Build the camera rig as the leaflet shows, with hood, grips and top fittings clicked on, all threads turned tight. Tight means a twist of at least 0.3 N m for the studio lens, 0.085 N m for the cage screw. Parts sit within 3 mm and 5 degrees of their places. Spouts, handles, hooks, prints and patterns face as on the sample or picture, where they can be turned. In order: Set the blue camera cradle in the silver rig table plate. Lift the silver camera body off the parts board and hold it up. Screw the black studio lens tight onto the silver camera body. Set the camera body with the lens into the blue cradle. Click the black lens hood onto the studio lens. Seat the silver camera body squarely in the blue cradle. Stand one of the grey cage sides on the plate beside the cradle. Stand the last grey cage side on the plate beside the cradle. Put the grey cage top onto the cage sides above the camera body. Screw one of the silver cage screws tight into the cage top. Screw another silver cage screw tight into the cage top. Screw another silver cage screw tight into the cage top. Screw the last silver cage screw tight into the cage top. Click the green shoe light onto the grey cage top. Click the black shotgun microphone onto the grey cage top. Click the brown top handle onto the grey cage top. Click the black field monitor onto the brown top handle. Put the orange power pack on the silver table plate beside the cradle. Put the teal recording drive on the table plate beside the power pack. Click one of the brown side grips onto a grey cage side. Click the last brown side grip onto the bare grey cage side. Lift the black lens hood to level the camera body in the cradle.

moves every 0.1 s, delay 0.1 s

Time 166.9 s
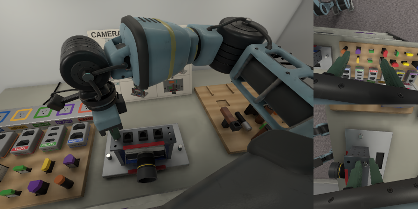C547 R473584302503600502447500585018e545531328 L414552254500600500400500497070e373517192 E473547

R500500500499440500500
R500500500499441500500
R500501500500440500500e499503500
R500500500500440500500
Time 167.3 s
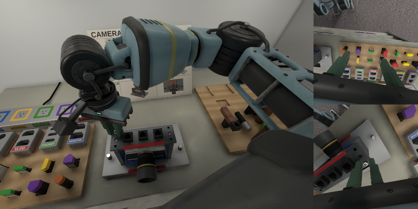C547 R473584302503600501401502512018e545534328 L414552254500600500400500497070e373517192 E473547

R500499500500441500500
R500500500500440500500
R500500500500441499500e499502500
R500500500499445499500
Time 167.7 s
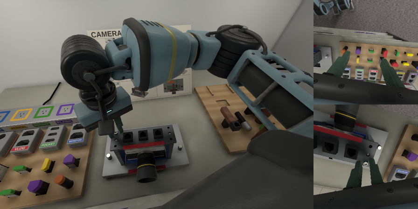C547 R473584302502600502428503431018e545535328 L414552254500600500400500497070e373517192 E473547

R500500500499454500500
R500501500500472500500
hold
R500500500500498500500
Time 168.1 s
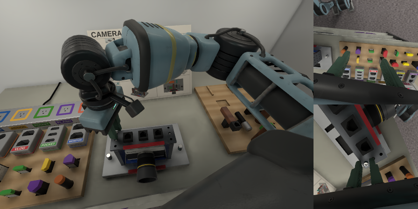C547 R473584302503600502484502401018e544537328 L414552254500600500400500497070e373517192 E473547

hold
hold
R501500500500520500483
R501500500500540500500
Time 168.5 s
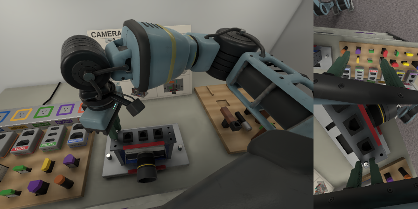C547 R473584302503600502486502401018e544537328 L414552254500600500400500497070e373517192 E473547

R500500500501551500500e502493500
R500500500501556500500
R500500500500559500500
R500500500500560500500
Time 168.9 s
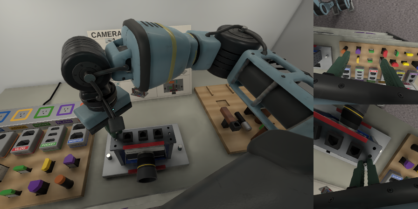C547 R473584302503600502434503425009e545535328 L414552254500600500400500497070e373517192 E473547

R500500501500561500500
R500500500501560500500e502493500
R500500500501560500500
R500500500501560500500
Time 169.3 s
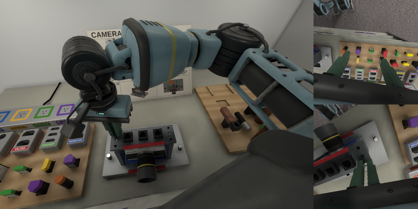C547 R474584302503600501401502516009e545533328 L414552254500600500400500497070e373517192 E473547

R500500501500560500500
R500500500501559500500
R500500500501560500500e500493499
R499500500501560500500
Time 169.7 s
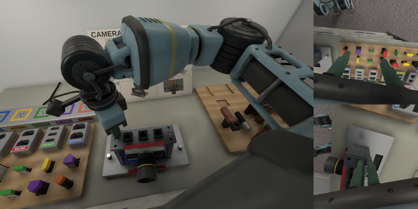C547 R474584302503600501450500586009e545531328 L414552254500600500400500497070e373517192 E473547

R500500500501561500500
R500500500501560500500
R500500500501560500500e501491499
R500500500500559500500
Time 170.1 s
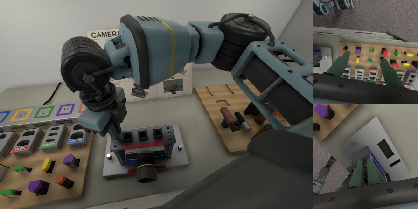C547 R473584302503600502526498597009e545529328 L414553255500600500400500497070e373517192 E473547

R500500500501560500500
R500500500501560500500
R500500500501560500500e500491498
R500500500500559500500
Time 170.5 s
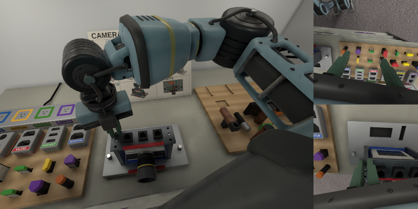C547 R473585303503600502595497531009e545527327 L414553255500600500400500497070e373517192 E473547

R500500500500555500500
R499500500500543500500
R500500500500509500500
R500500500500473500510e500500500
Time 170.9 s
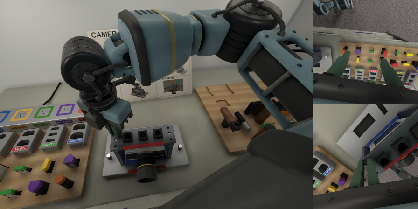C547 R474584302503600501589498455009e545523327 L414552254500600500400500497070e373517192 E473547

R500500500500451500509
R500500500500443500500
R500500500500441500500
R500500500500440500500
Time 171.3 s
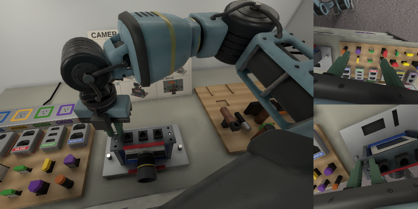C547 R473585302503600502600497502018e545525327 L414553255500600500400500497070e373517192 E473547

R500500500499440500500
R500500500499441500500e500506502
R500500501500440500500
R500500500500439500500
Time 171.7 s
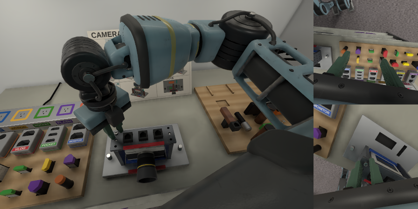C547 R473584302503600501553498585018e545529328 L414553254500600500400500497070e373517192 E473547

R500500500500440500500e501504501
R500500500500441500500
R500500500499440500500
R500500500499439500500
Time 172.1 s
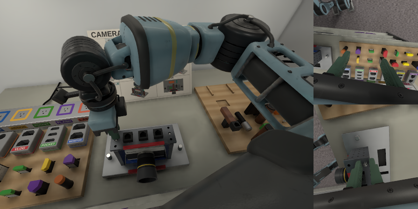C547 R473584302503600502478499598018e545530328 L414552254500600500400500497070e373517192 E473547

R500500501500440500500e499503500
R500500500500440500500
R501500500500440500500
R501500500499441500500
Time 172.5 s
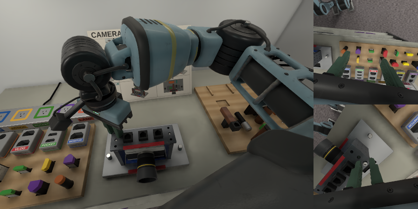C547 R473584302502600502410501544018e545533328 L414552254500600500400500497070e373517192 E473547

R500500500500441500500
R500500500500440500500e499502500
R500500500500440499500
R500500500500442499500
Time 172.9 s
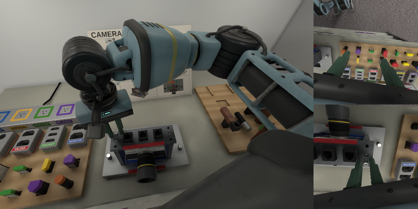C547 R473584302502600502409503458018e545535328 L414552254500600500400500497070e373517192 E473547

R500500500499445500500
R500500500499453500500
R500500500500472500500e501497500
hold
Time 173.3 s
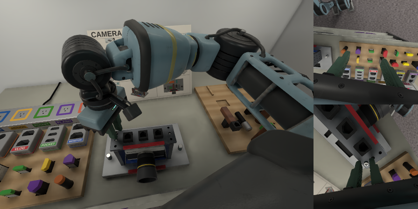C547 R474584302503600501470502405018e545537328 L414552254500600500400500497070e373517192 E473547

hold
hold
R500500500500519500483
R500500500500539500500
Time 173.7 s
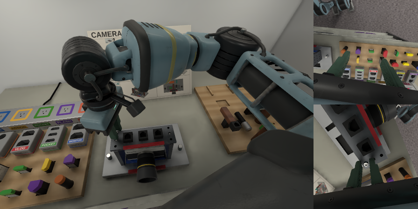C547 R474584302503600502486502401018e544536328 L414552254500600500400500497070e373517192 E473547

R500500500501552500500
R500500500501557500500
R499500500500560500500
R500500501500560500500
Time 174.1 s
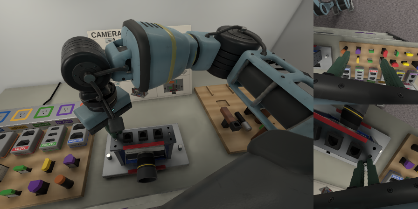C547 R474584302503600502425503433009e544535328 L414552254500600500400500497070e373517192 E473547

R500500501501559500500e502493500
R500500500501560500500
R500500500501560500500
R500500500501560500500
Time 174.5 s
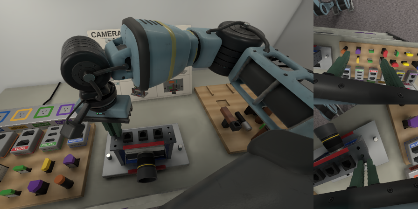C547 R474584302503600502401503516009e545533328 L414552254500600500400500497070e373517192 E473547

R500500500501560500500
R500500500500560500500e500493499
R500499500500560500500
R500500500501559500500
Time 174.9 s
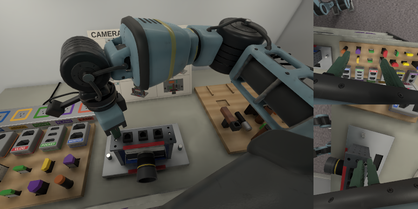C547 R474584302503600501451500587009e545531328 L414552254500600500400500497070e373517192 E473547

R500500500501560500500
R500500500501560500500
R500500500501560500500e500492500
R499499500501560500500
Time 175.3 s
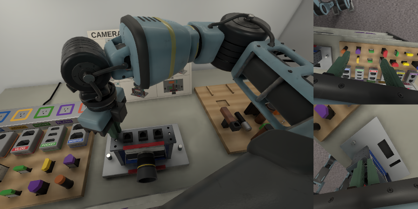C547 R474584302503600502536498593009e545529328 L414552254500600500400500497070e373517192 E473547

R499499500501560500500
R500500500501560500500e499492498
R500500500501560500500
R500500499500559500500
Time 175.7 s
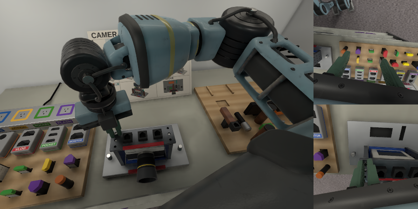C547 R473585302503600502595497531009e545526327 L414553254500600500400500497070e373517192 E473547

R500500499500554500500
R500500500500544500500e501490498
R500500500500513500500
R500499500500482500510
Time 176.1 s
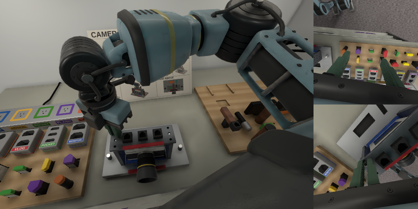C547 R473584302503600502589498455009e545523326 L414552254500600500400500497070e373517192 E473547

R500499500500459500509
R500500500500447500500
R500501500499443500500
R500500500499443500500
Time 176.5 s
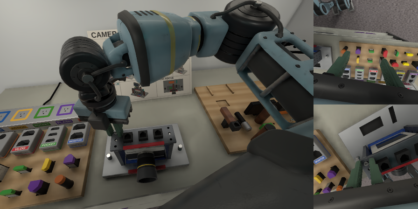C547 R473584302503600502600497503018e545525327 L414553254500600500400500497070e373517192 E473547

R500500500500443500500e500505501
R500500500500442500500
R500500500500442500500
R500500501499442500500
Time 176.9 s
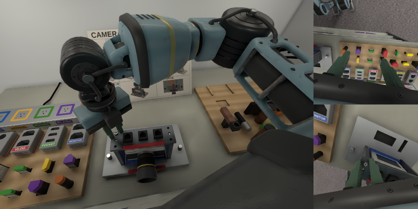C547 R473584302503600502564497577018e545528327 L414553255500600500400500497070e373517192 E473547

R501500501499443500500
R500500500500443500500e501504501
R500500500500443500500
R500500500500443500500
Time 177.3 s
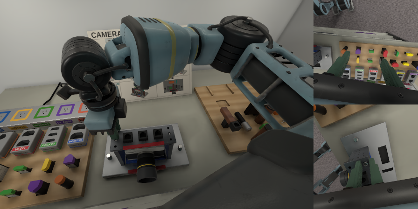C547 R473584302503600502484499599018e545531328 L414552254500600500400500497070e373517192 E473547

R500500500499443500500
R500500500499443500500e499503500
R500500500500451500500
R500500500500463500500
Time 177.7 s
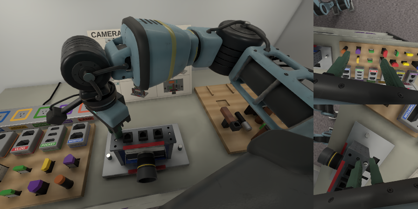C547 R473584302503600501415501553018e545533328 L414552254500600500400500497070e373517192 E473547

R500500500500479499500
R500500500
hold
hold
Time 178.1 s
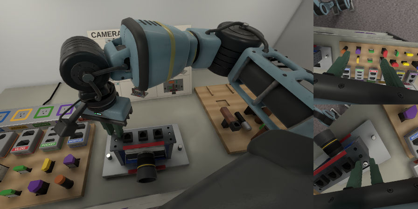C547 R473584302503600502402503521018e544534328 L414552254500600500400500497070e373517192 E473547

R500500500500517501483
R500500500500534501500
R500500500500547500500
R500500500500556500500e503492500
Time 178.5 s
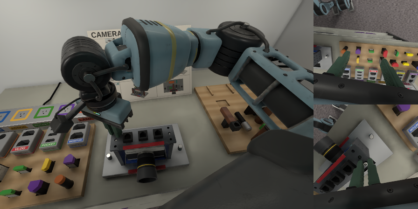C547 R473584302502600502410501544009e545533328 L414552254500600500400500497070e373517192 E473547

R500500500500559500500
R500500500500560500500
R500500500500560500500
R500500500501560500500
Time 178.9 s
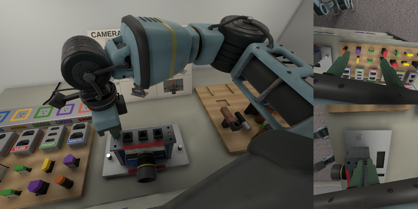C547 R473584302502600501474499596009e545531328 L414552254500600500400500497070e373517192 E473547

R500500500501560500500
R500500500500557500500e501493500
R500500500500544500500
R500500500500496500500
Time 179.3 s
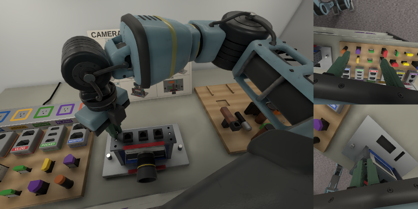C547 R474584302502600502557497582008e545529328 L414552254500600500400500497070e373517192 E473547

hold
hold
R500500500500499500500
hold
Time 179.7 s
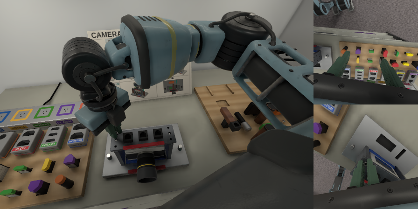C547 R473584302502600502554497584008e545529328 L414553255500600500400500497070e373517192 E473547

R500500500500500500500
R500500500500510500500
R500500500500523500500
R500500500500536500500
R500500499500545500500
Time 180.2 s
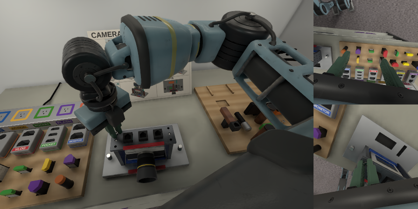C547 R474584302502600502562497579008e545529328 L414553255500600500400500497070e373517192 E473547

R500500499500550500500
R500500499500550500500
R499500500500544500500e499492498
R499500500500535500500
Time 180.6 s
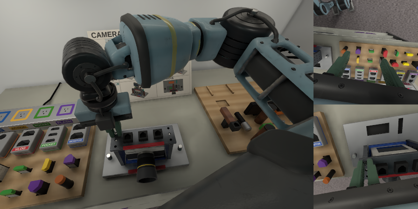C547 R474584302502600501599498515009e545527327 L414553255500600500400500497070e373517192 E473547

R500500500500521500500
R500500500500509500500
hold
hold
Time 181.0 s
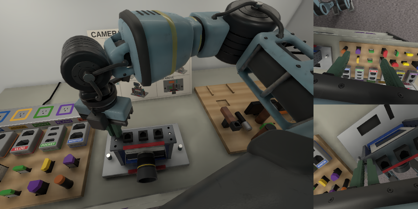C547 R474584302502600501598498481008e545524327 L414552254500600500400500497070e373517192 E473547

R500500500500509500500
R500500500500518500500
R500500500500514500500
hold
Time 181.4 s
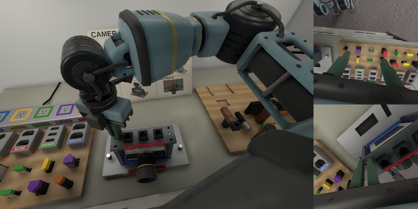C547 R474584302502600501595498468008e545524327 L414552254500600500400500497070e373517192 E473547

hold
R500500500500500500510
R500500500500500500509
hold
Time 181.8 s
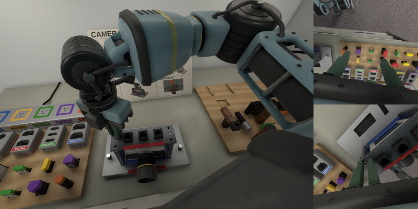C547 R474584302502600501593498464018e546524327 L414552254500600500400500497070e373517192 E473547

hold
R500498500
R500488500
R502477501500499500500
R514472505501492500500
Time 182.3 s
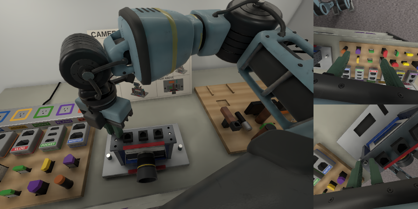C547 R474582302502600501593498464017e546523326 L414552254500600500400500497070e373517192 E473547

R529473512501484500500
R544483518500476500500
R552493522500470500515e556505505
R556498523500468500500e561507501
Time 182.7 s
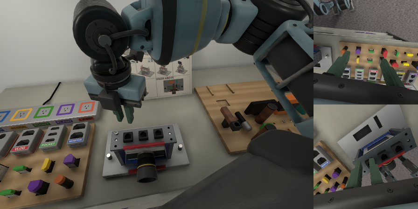C547 R485571307502600502599498485017e558520328 L414552254500600500400500497070e373517192 E473547

R557498522501468500500
R557500521501468500500
R556500520501468500500
R556500518500468499500
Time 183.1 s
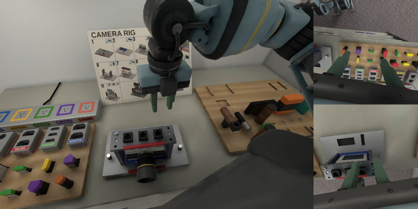C547 R509571316501600502595499532032e585525327 L414553254500600500400500497070e373517192 E473547

R556501516500467499500
R556502515501467499500e553511473
R557502515501467499500
R556502513500468500500
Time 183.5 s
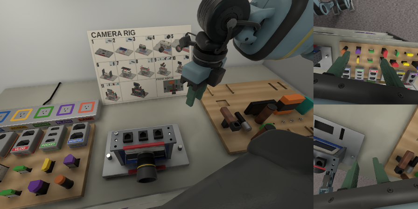C547 R533571323500600501569499572032e609531318 L414552254500600500400500497070e373517192 E473547

R555503512500468500500
R556503511501467499500
R556504509501467499500
R556505508500468499500
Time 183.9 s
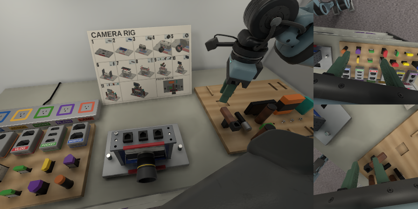C547 R557572329500600501528500596032e628537302 L414552254500600500400500497070e373517192 E473547

R556505507500468499500
R556506506501467499500
R555506505501467499500e518509464
R556507503500467499500e515510466
